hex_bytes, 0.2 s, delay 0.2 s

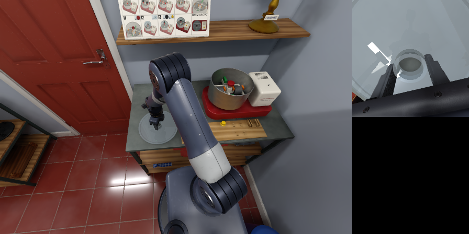R -114 747 458, 0 100 0, 25 0 97, 51. Base. Camera 773, 0 82 57, 100 0 0

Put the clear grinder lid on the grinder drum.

7E8814727800800800A35800800800
